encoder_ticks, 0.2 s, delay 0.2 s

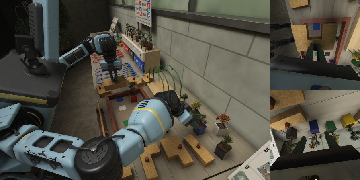R joints 128 43 -99 82 -112 57 -132, 729 -294 108, 64 -1 -76, 1 100 0, 64. L joints 138 24 -83 101 108 -100 -26, 456 70 200, 0 0 -100, 96 -27 1, 13. Torso joints 356. Base. Camera 385 -657 601, 21 80 -56, 95 -30 -8
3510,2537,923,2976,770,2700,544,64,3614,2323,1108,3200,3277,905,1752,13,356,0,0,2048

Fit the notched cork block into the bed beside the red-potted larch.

3512,2538,924,2977,771,2702,544,64,3578,2336,1073,3242,3235,953,1767,0,354,0,0,2048
